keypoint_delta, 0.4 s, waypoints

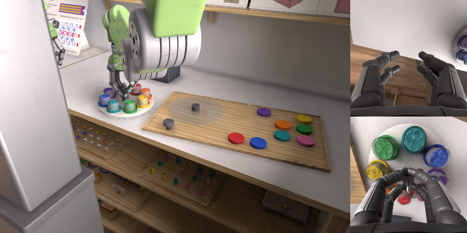R -181 429 882, 0 100 0, -97 0 24, 0, tips 19 -6 146, 18 3 145, -18 5 146, -18 -5 146. L -463 343 950, 0 100 0, 96 0 -29, 40, tips 18 28 147, 18 -28 147, -18 -28 146, -18 28 147. Base. Camera 1277, 0 52 86, 100 -1 0

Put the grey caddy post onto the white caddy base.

R501501501493500482509500515t500520489i500471481m500469480r500532479 L500500500505500499496500501t500500500i500500500m500500500r500501500 B500500500
